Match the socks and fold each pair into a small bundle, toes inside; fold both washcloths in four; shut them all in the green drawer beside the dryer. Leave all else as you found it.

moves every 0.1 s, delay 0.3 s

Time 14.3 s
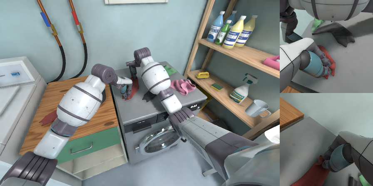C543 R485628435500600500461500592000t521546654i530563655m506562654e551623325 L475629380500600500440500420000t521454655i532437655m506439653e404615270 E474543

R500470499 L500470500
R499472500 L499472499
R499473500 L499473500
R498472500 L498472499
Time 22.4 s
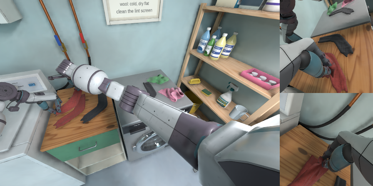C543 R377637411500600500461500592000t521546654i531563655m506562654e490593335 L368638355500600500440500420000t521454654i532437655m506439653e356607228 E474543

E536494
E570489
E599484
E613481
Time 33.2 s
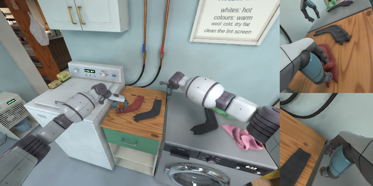C538 R558646430500600500524500597047t521524653i530591654m505592654e612581305 L460665407507600502405507468031t521470653i529419655m506418655e382619301 E509537

L504503501t500495500i500507500m500506500
L504503501501500498500t500495500i500507500m500506500
L504503501t500495500i500507500m500506500
L503503500500500498500t500494500i500507500m500506500
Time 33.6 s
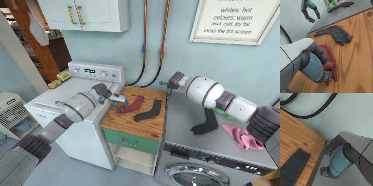C538 R558646430500600500524500597047t521524653i530591654m505592654e612581305 L461665407508600503405509468020t521465653i529426655m506424655e383619301 E509537

L503503501500500498500t501494500i500508499m500506500
L503503501t501494500m500506500
L503503501t501493500m500506500
L502504500t501496499i500504499m500501499
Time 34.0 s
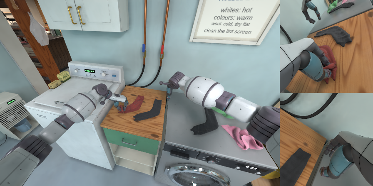C538 R558646430500600500524500597047t521524653i530591654m505592654e612581305 L462665408510599503406510469007t521459653i530434656m506431655e384620301 E509537

L501504500500500499500t502485496i500509497m500504498
Lt503474491i499516494m501508496
Lt504468488i498521491m501511495
hold
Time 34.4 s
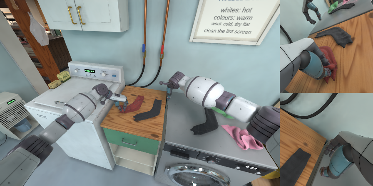C538 R558646430500600500524500597047t521524653i530591654m505592654e612581305 L463665408511599504406511468001t521458655i530437655m506436655e384620301 E509537

hold
L502500500499501502500
L503495500499500504500i496519492
L506489502498500506500
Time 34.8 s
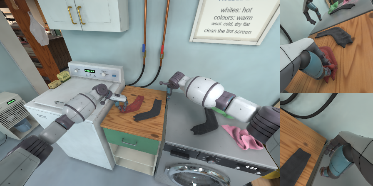C538 R558646430500600500524500597047t521524653i530591654m505592654e612581305 L463665408511599504406512468000t521457654i532438655m506438654e384620301 E509537

L507484502497500508500
L511482503496500510500
L512484503496500511500
L511488504497500509500
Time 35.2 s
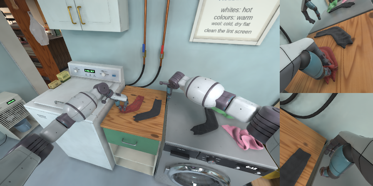C538 R558646429500600500524500597047t521524653i530591654m505592654e612581304 L464663408507600502405507468000t521457654i532439654m506439654e385618302 E509537

L508492503498500507500
R500501500 L505496502
hold
hold
